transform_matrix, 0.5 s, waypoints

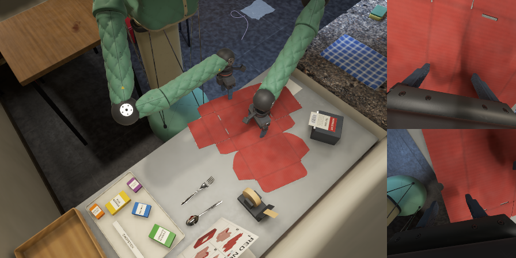R 538 52 41, 20 -4 -98, 96 -17 21, 65. L 773 52 35, -1 0 -100, -99 17 1, 100. Base. Camera 1205 -505 1151, -45 23 -86, 54 84 -5
right matrix: 0.170 0.964 0.203 0.538 0.985 -0.165 -0.041 0.052 -0.006 0.207 -0.978 0.041; gripper: 0.065
left matrix: -0.165 -0.986 -0.007 0.773 -0.986 0.165 -0.001 0.052 0.002 0.006 -1.000 0.035; gripper: 0.100
base: 0.000 0.000 0.000

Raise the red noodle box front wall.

right matrix: 0.170 0.964 0.203 0.543 0.986 -0.165 -0.039 0.053 -0.004 0.207 -0.978 0.032
left matrix: -0.165 -0.986 -0.002 0.777 -0.986 0.165 -0.003 0.054 0.004 0.002 -1.000 0.017
